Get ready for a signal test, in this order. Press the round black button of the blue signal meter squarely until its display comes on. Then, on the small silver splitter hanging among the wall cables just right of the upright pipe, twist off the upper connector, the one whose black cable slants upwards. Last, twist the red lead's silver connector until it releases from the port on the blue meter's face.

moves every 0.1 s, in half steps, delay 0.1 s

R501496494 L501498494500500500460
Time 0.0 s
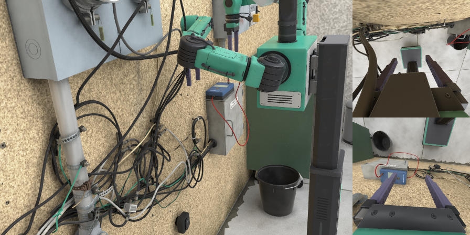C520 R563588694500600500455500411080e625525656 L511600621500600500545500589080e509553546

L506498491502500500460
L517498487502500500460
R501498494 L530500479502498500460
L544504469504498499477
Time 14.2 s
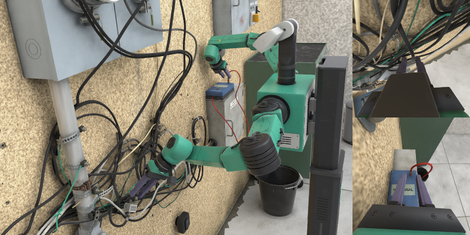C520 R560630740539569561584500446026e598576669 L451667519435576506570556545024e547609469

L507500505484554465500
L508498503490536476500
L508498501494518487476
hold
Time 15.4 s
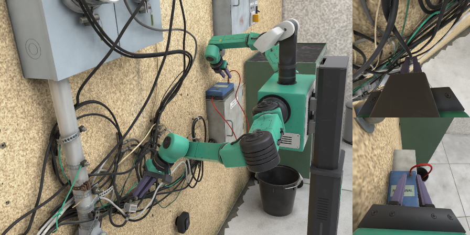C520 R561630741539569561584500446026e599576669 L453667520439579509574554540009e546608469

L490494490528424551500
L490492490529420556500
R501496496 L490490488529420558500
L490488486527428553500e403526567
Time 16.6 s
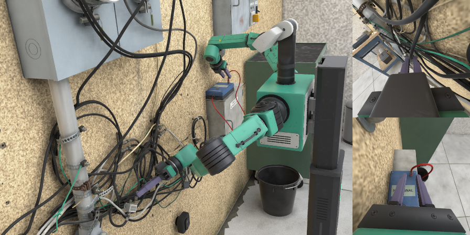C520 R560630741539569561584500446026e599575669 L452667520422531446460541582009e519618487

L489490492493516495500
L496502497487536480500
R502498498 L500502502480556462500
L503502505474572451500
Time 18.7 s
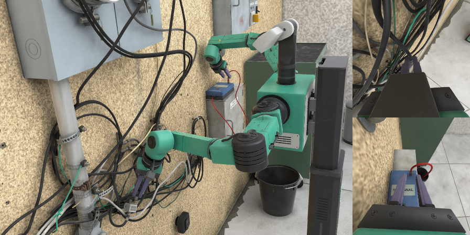C520 R560629740539569561584500446026e599575669 L452668521455588515589543518009e541608471

L491496492519438542500
L491496492524430549500
L491496492526426551500
L491494492528422551500
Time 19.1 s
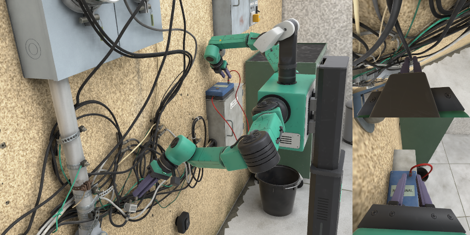C520 R561630741539569561584500446026e598576669 L452667520426567498552560560009e546608469

L491494490529420556500
L491492490529424556500
L492492488526434551500e411534570
R503496496 L493492491519446542500
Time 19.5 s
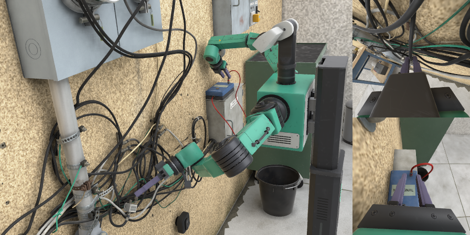C520 R560630741539569561584500446026e598575669 L452667520417540461486553584009e530615478

L493492491513464531500
L493492491507480519515
L493492491502492511500
hold
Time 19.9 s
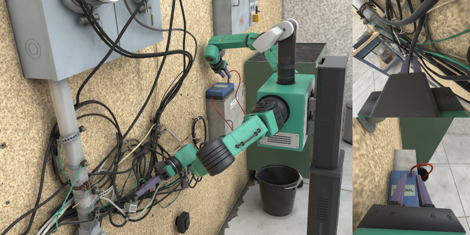C520 R560630741539569561584500446026e599575669 L452667520422530445459541581010e519619488

hold
L502500500498508498500
L504500503492522486500
R502498498 L502500500485542471500
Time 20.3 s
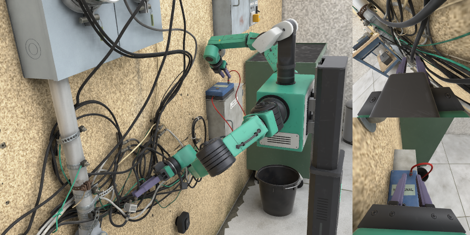C520 R560629740539569561584500446026e599575669 L451666519421529446460542582024e520619487

L500502500479562456500
L502502502475576447500
L503502505473582445500
L503502505473582447500
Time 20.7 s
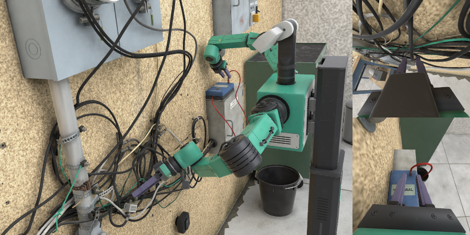C520 R560629740539569561584500446026e599575669 L451667519417553480520560577024e535613474

L503500505474578449500
L503498505476572451500
R502500500 L506500503477566456500
L508502503480560460500
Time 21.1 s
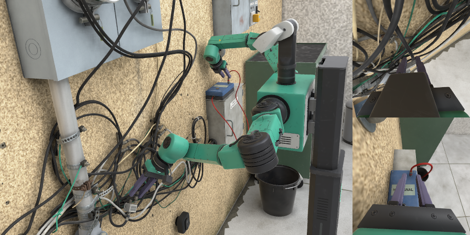C520 R560629740539569561584500446026e598575669 L451667520440579509575553539024e546608469

L510500504487544471500
L508500503493526483476
hold
L504498501498502498500
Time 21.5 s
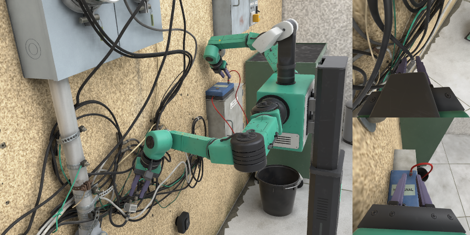C520 R560629740539569561584500446026e599575669 L452667520459590516591540511019e540608471

hold
hold
hold
L496496497506482515500
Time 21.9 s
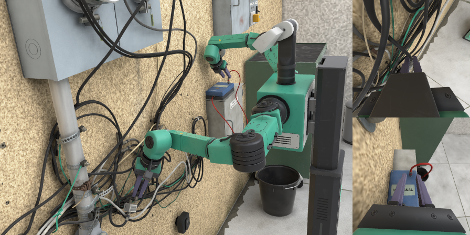C520 R560629740539569561584500446026e599575669 L452668520460590516592538511010e540608472

L495496495511462528500
L493494493516446537500
L493494493521436544500
L493494493524428549500
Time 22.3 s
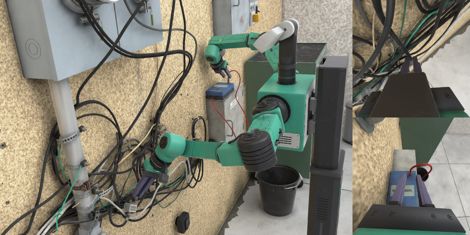C520 R561630741539569561584500446026e599575669 L452668520438578508573554541010e545607469

L493494493526424551500
L493492491529422556500
L493492491529422558500
L493490491527426555500
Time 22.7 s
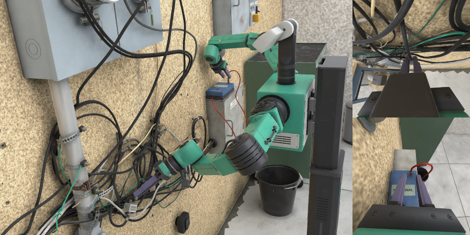C520 R560630741539569561584500446026e599575669 L452667520417551477515559579010e538611472

L494490489524436549500e417536569
L495490491518452540500e442524555
L495490491509470528514e465516539
L495490491505484517500
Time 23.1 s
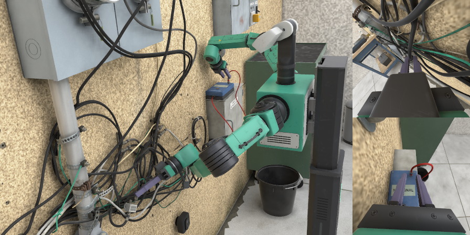C520 R560630741539569561584500446026e599575669 L452667520421532448463544582010e521619485

R501496496
L499498496
hold
L502500500497512493500
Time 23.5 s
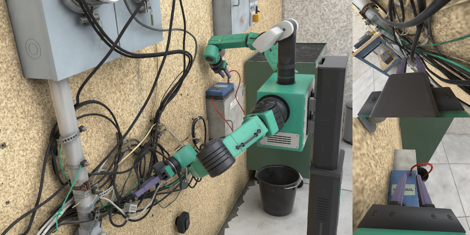C520 R560629740539569561584500446026e599575669 L451666518422529444457541581024e519620488

L502500502491528482500
L500500500483548469500
L500502500478568454500
L504502503473578445500
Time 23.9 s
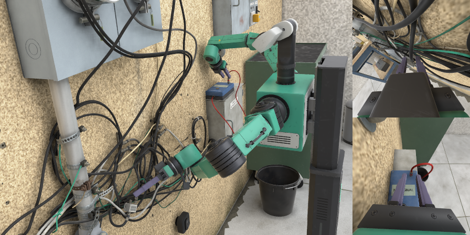C520 R560630741539569561584500446026e599575669 L451666519417536458480551584024e526616481

L503502505471582444500
L503502505473580447500
L503500505476576449500
L503500505478572454500
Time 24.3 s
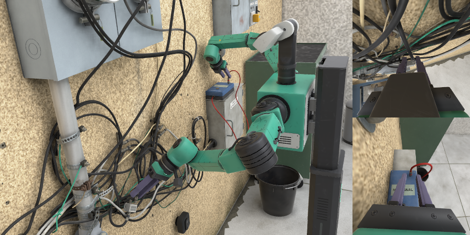C520 R560629740539569561584500446026e598575669 L451667519428569499556559558024e544609470

L506500503477566456500
L508500503482554462500
L510500504488538476500
L508500503494522487476
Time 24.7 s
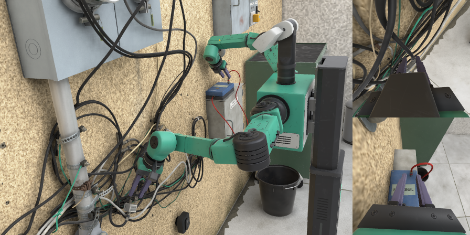C520 R560629740539569561584500446026e598575669 L451667520452587514587544521024e542607471

L504500501497508493500
hold
L498496498
L498496498501492506500
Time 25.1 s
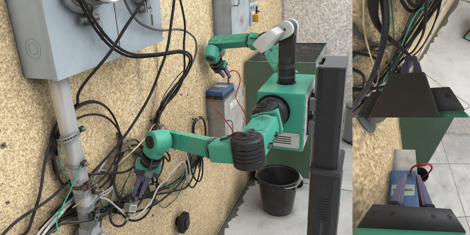C520 R560629740539569561584500446026e599575669 L452668520460590516592539511009e540608472

L497496495507476517500
L495496495513458529500
R502498498 L493496493518442540500
L493496493522432546500
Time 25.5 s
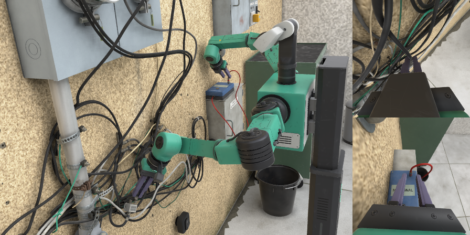C520 R561629741539569561584500446026e598575669 L452668520444582511580551533009e544607470

Re496500499 L493494493526426549500e491520503
L493494493528424551500
L491492490529422554500
L491492490529422556500
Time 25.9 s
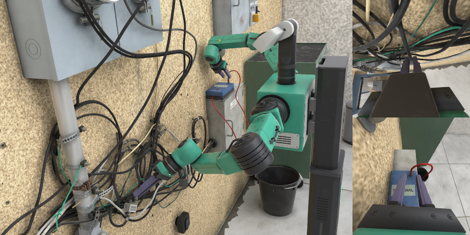C520 R560630741539569561584500446026e598575669 L452667520418556484527561575009e542610471

L492492488525428553500
L494490489522438546500
L493490491516458535500
L495490491510474524500
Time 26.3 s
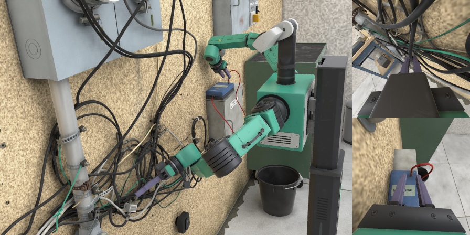C520 R560630741539569561584500446026e598575669 L452667520419535453472548583009e523618483

L495492491506488515500
L495492491501496508500
hold
hold
L493492491499500506515
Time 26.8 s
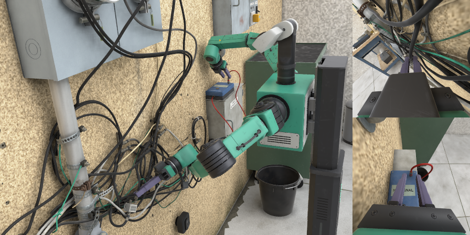C520 R560630741539569561584500446026e599575669 L452667519422530445459541581009e520621488

L493492493497502504500
L493492495493516493500
L494498497487536480500
L500502500480558462500
L504502503476574451500
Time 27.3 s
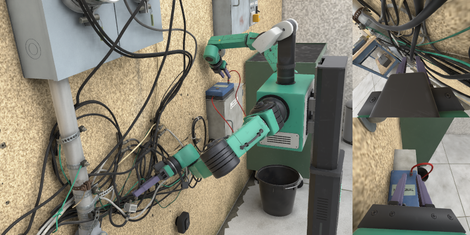C520 R560630740539569561584500446026e598575669 L450666519418534454472548583024e524618483

R504498499 L503502505473580445500
L505504505471582444500
L503502505475580447500
L503500505476574451500
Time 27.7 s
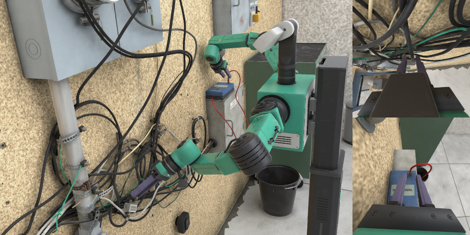C520 R561629740539569561584500446026e598575669 L451667519422562491540561568024e542609470

L504500503477568456500
L508502503479562458500
L509500506485548467500
L509500506492530478476
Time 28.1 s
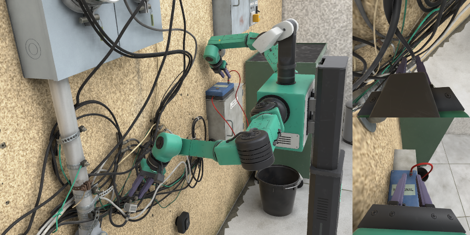C520 R560629740539569561584500446026e598575669 L451667520448585512584548526024e543607470

L506500501496516489500
hold
hold
hold
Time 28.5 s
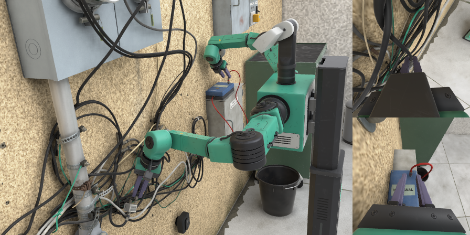C520 R560629740539569561584500446026e598575669 L452668520460590516592538511010e539607472

L496496497502486511500
L494496497508470524500
L493494495514452535500
L491494494521438544500
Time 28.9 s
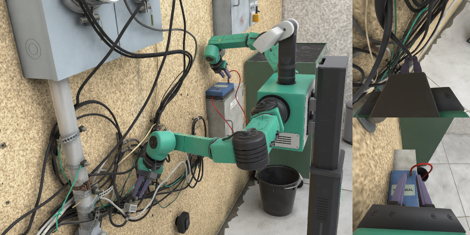C520 R560629740539569561584500446026e598575669 L452668520452587514587545522010e542607470

L493494493524430549500
R498498498 L493494493526428551500
L493492493526426551500
L491492492529424556500
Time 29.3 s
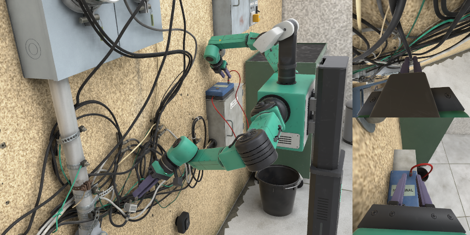C520 R560630741539569561584500446026e598575669 L452667520423564494546561565010e543608470

L493490491529424558500
L493490491525432553500
L495490491519444544500
L495490491513462531500
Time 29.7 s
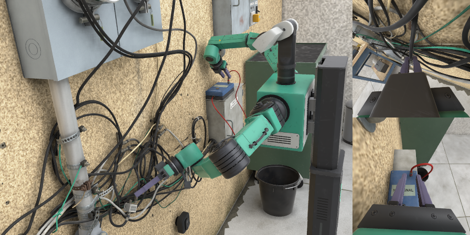C520 R560630741539569561584500446026e599575669 L452667520417540462488553584010e526618481

L495490491506480521514
L495492493502492513500
R501496496
L499498496
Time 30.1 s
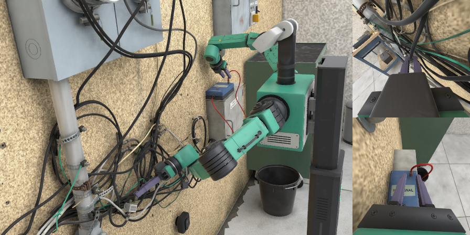C520 R560630741539569561584500446026e599575669 L452667519422530445459541581010e520622487

L502498498498506500500
R502500498 L502498502494520487500
L502500502486540473500
L500502500478560460500
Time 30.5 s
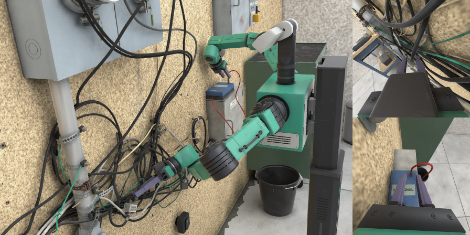C520 R560630740539569561584500446026e599575669 L451666519420531449465544582024e522621485

L502502502474574449500
L504504503473582443500
L503502505473582445500e577460463
L503500505474576449500
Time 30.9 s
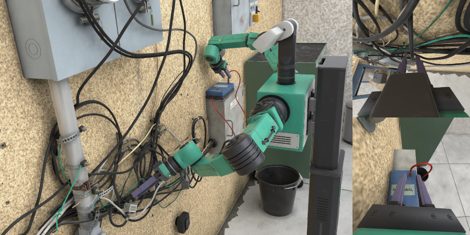C520 R560629740539569561584500446026e599575669 L451667519417551479517560578024e539609472

L503500505476572451500e514470498
L504500503479566456500
R502498500 L508502503480560460500
L509500506485546469500
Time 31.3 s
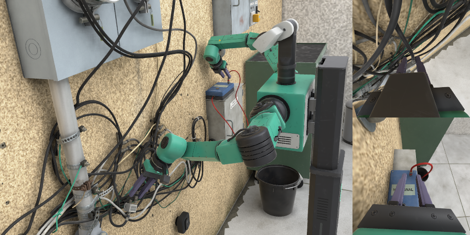C520 R560630740539569561584500446026e598575669 L451667520442581510578551535024e544604470

L508498503491528480476
L506498501495514491500
hold
hold
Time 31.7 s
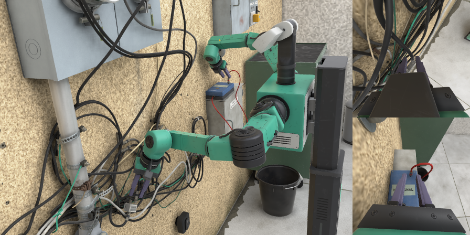C520 R560629740539569561584500446026e599575669 L451667520459590516591540512023e540605472

hold
hold
L497496495506482513500
L495496495512462526500
L493496493516446535500
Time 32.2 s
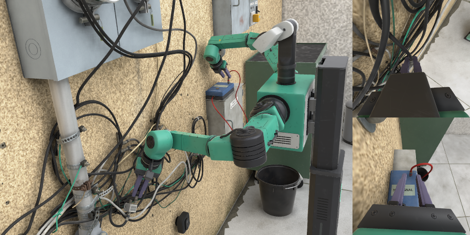C520 R560629740539569561584500446026e598575669 L452668521459590515591540512010e541605471

L493496493521436542500
L493496493524430547500
L493494491526428549500
L493494491528426551500
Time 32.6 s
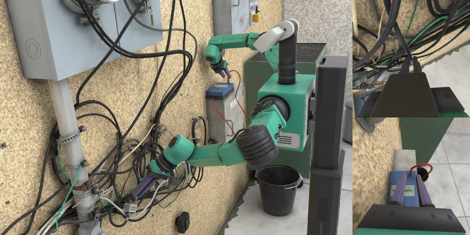C520 R561630741539569561584500446026e598575669 L452667520431572503563558552010e544604470

L493492491529422554500
L493492491529424554500
L493492491526434551500e424560564
L495492491519450542500
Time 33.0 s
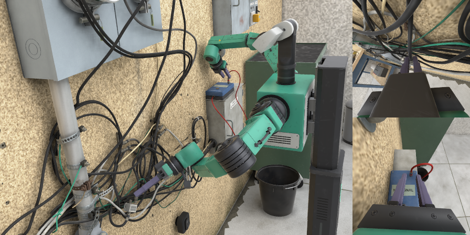C520 R560630741539569561584500446026e598575669 L452667520416542464492555583010e529616478

L495492491513468529500
L495492491507482517514
hold
L495494491501498506500
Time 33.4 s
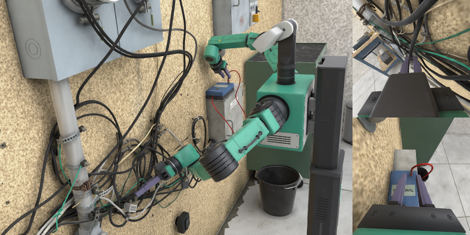C520 R560630741539569561584500446026e599575669 L452667519422530445459542581010e521623487

L497498495
L500500500499508496500
L502500502493524485500
L502500502485544471500
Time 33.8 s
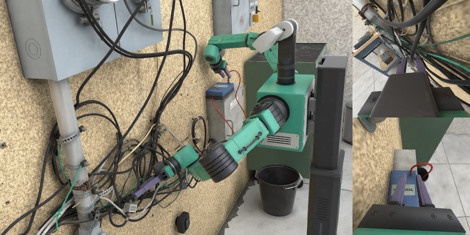C520 R560629740539569561584500446026e599575669 L451666518422529445458541581024e521623486

L502500502479566456500
L502502502475578447500
L504504503471582444500
L503502505473580445500
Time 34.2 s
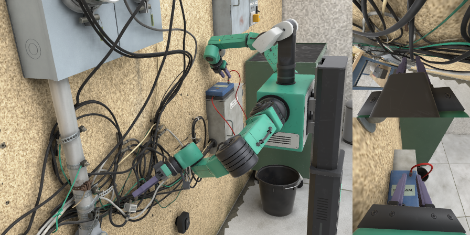C520 R560629740539569561584500446026e599575669 L450667519416549476512559580024e535612474

L503500505476574449500
L503500505478570454500e508468501
L506500503477566457500
L508500501480558460500
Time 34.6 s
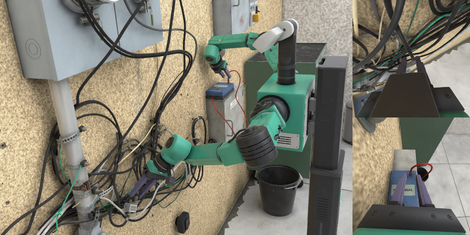C520 R560629740539569561584500446026e598575669 L451667520436577507571555544024e545603470

L510500504487542471500
L508500503493526483476
L506500501497512491500
hold
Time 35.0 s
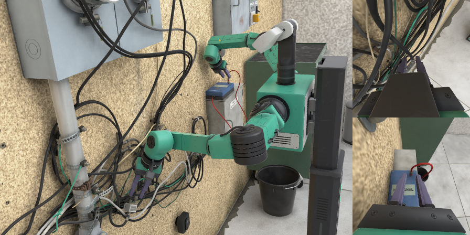C520 R560629740539569561584500446026e599575669 L451667520458589515591540513024e540604472

hold
L496496497499496504500
L494496497504482513500
L493496495512464526500
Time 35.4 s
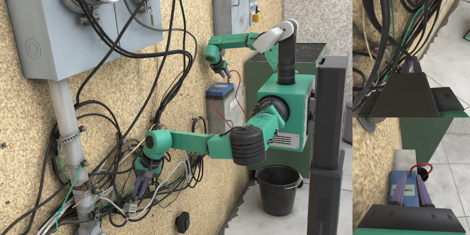C520 R560629740539569561584500446026e598575669 L452668520460590516592539511010e540604472

L491496494516448537500
L491496492519440542500
L491494494522434546500
L493492495526428549500
